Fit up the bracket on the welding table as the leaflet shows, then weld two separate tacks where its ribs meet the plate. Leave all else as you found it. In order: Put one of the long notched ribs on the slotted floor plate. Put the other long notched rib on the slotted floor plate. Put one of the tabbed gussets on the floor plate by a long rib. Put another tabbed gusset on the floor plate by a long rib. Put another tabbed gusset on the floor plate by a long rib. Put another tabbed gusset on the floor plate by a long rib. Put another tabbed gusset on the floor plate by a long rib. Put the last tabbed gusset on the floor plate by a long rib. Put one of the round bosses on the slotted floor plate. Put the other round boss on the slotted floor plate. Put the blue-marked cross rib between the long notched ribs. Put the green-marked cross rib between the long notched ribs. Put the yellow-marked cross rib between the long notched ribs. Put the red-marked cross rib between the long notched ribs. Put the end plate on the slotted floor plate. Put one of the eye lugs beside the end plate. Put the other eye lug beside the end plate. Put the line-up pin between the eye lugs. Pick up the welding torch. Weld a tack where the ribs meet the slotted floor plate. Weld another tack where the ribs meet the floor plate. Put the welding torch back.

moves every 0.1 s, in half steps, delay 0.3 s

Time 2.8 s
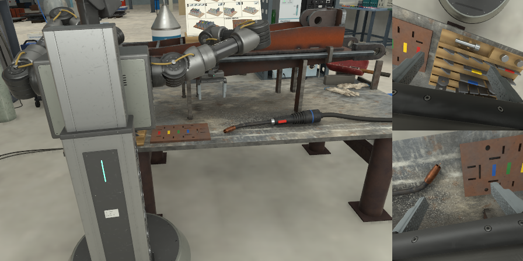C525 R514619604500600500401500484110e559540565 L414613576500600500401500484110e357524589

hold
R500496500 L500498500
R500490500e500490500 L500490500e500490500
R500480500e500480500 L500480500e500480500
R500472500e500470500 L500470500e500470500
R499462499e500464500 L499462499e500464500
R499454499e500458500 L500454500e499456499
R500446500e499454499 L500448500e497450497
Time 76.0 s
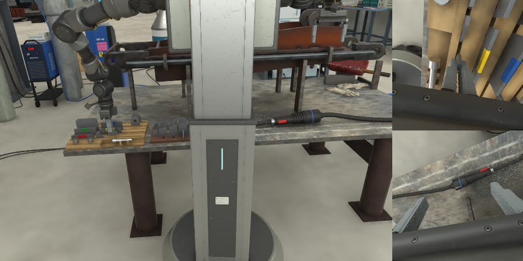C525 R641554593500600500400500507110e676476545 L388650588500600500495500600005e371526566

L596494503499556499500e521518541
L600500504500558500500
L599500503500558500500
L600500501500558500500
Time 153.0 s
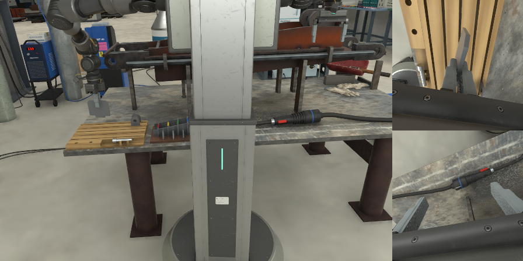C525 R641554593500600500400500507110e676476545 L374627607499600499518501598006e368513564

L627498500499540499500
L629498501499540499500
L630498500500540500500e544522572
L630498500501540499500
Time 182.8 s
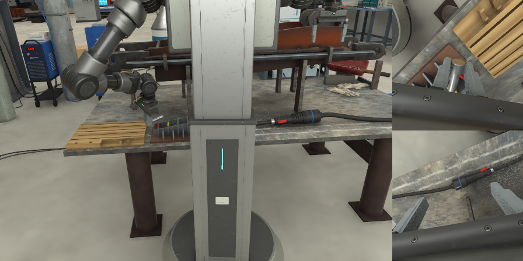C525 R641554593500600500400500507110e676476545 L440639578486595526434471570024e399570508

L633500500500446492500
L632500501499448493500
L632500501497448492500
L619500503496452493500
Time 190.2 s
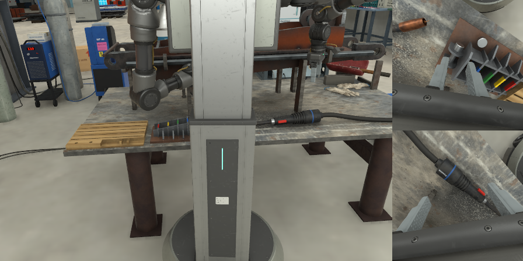C525 R642601614507600507448509415100e670499570 L503630596501599511406505466031e443592543

Le487484558
R499508504500492500500 L500500497503496497540e483484548
R499538518500472497500 L499500493511480486540e472492509
R500566531501452496500 L499500487518464473540
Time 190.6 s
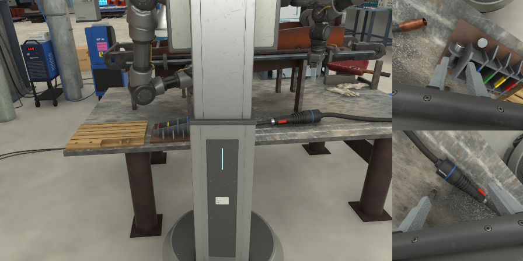C525 R642601614507600507448509415100e670499570 L503630596502599511406505466031e439590554

R499578538501442496500 L499498484524458467540
R499574538501444496500 L499498484524458467540
R500566534503452494500e482546521 L500496486523460469540
R499556527503460497500 L500496489520462472527e469474554
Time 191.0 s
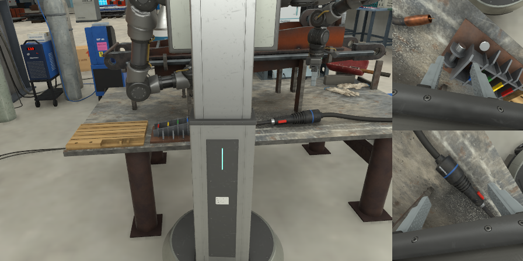C525 R642608617507599508464510407100e667502574 L503630595509598519412517455054e433588557

R499558521503470497500 L497496489520462472500e493488541
R499566516501480499500 L493496487521460470500e503512455
R499570507501488499500 L493494482524458470500e500524381
R500562500 L490488482525456469500e497518359
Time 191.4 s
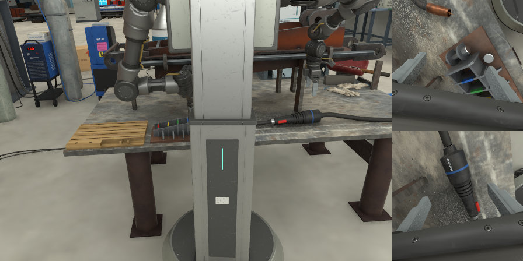C525 R642620623507599511495511401100e663511579 L503629592520591536431540439104e424585557

R500554497 L490484482525456469500e503510359
R499552499 L489482483527456467500e508502359
R500542503 L489480483527456467500e517494361
R499532501 L487480482524456467500e527486368
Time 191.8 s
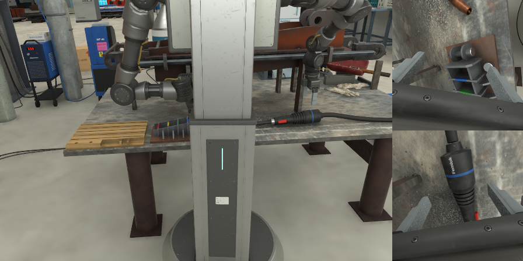C525 R642635626506599512509511401100e658519583 L501627589526577559466564431110e424588541

R500518500 L486482477524456467500e535484383
L486484477525458469500e544482400
R500502500 L486490480524460470500e544486425
L487494484521462473500e547488442
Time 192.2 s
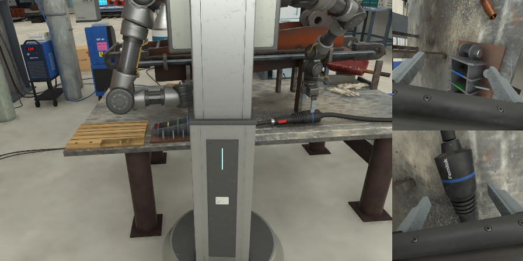C525 R642644626507599512509512401100e655526584 L499623586520560578504579439110e427587513

L492496489516472479500e542490455
L494498492510482487500e534492463
L496498496506490494500e518494479
hold
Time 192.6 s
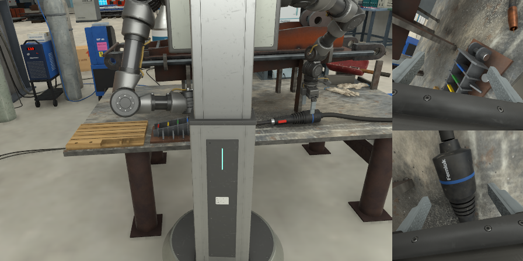C525 R642645626507599512508512401100e655527584 L496621582507543590537583458110e435584497

L499500499
hold
hold
R501512499
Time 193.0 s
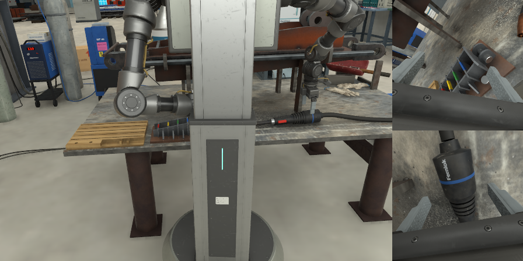C525 R642645626507599512508512401100e655527584 L495620581501538593545582466110e440583492

R503528500
R503546503
R503554506
R503556506
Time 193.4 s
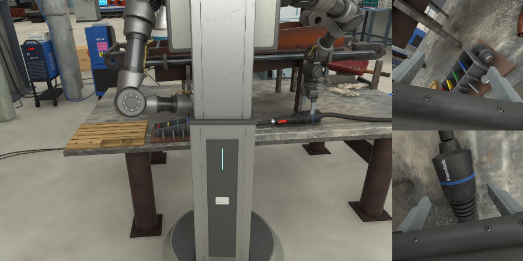C525 R642647626507599512508512401100e654527584 L495620580501538593545582466110e440583492

R503550506
R501538504
R501526504500500500460
R501514501500500500460
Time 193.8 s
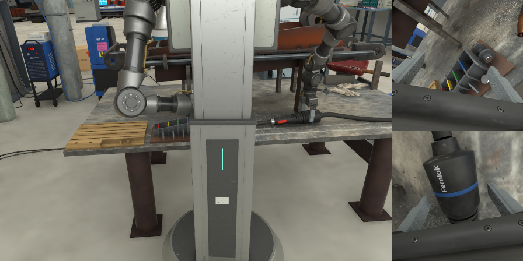C525 R642658627506599512508511401100e649536586 L495620581501538592545582466110e440583492

R501506501500500500460
hold
R500500500500500500460
R499500499500500500460
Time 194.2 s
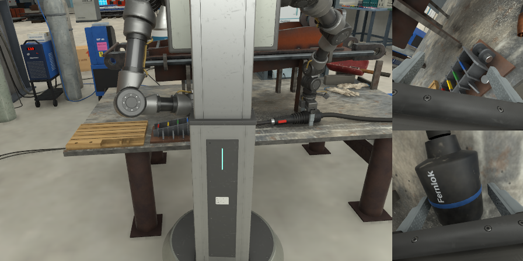C525 R643663628506599512508511401093e645541586 L495620581501538592545582466110e440583492

R499500499500500500490
R499500499500500500490
R499500499500500500490 L500500500
hold
hold
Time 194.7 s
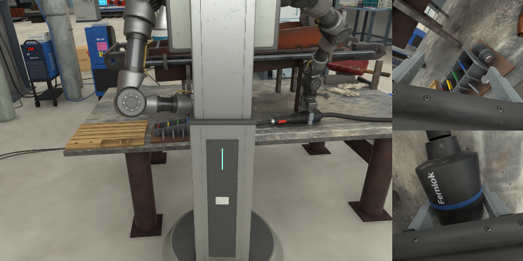C525 R643663628506599512508512401073e645541586 L495620581501538592545582466110e440583492

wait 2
R499492499501500499500
R497482500501500496500
R497460503503500492500
R497434506506498486500e534458491
R492412506508498483500e540446491
R486390506510498482500e538436496
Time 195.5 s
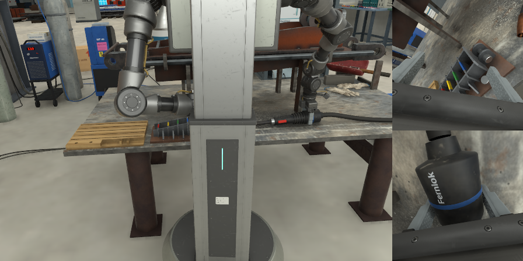C525 R643662627508599512508512401073e646541586 L495620581501538592545582466110e440583492

R477380506514498480500e533434499
R473380507518496482500e524438501
R469386509525492483500e521448496
R469394511533490487500e524458484
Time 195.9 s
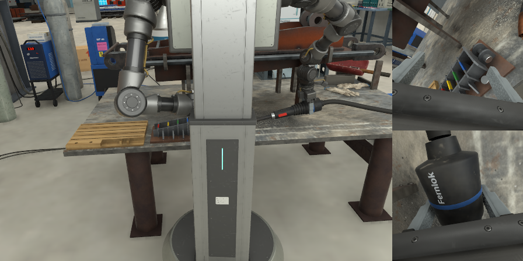C525 R642645628521596518511516402073e652531585 L495620581501538592545582466110e440583492

R472416511537486494500e537472463
R476436510541484501500e544482445
R483452506540484503500e547500428
R487460504538488504500e542514424
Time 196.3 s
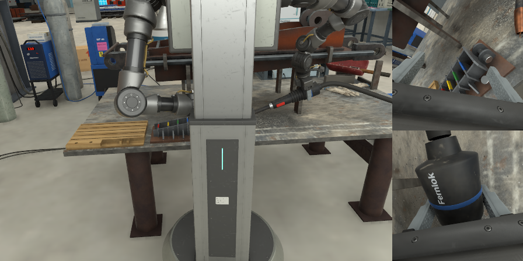C525 R638627629531589534517530406073e658521583 L495620581501538592545582466110e440583492

R489462503537488506500e535524425
R490460501537488506500e525532432
R490456499538488504500e514542441
R490450496541488504500e507548445
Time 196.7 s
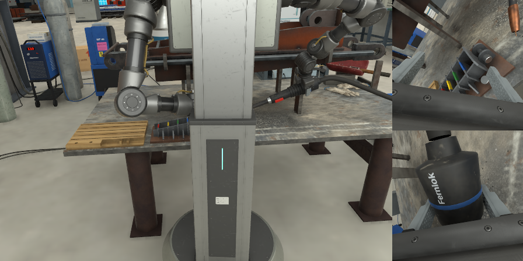C525 R635619631524576561525556421073e666521570 L495620581501538592545582466110e440583492

R486442494544486504500e500548455
R477430492547486504500e493548465
R466420489548488503500e489552469
R453410487547488501500e483558463
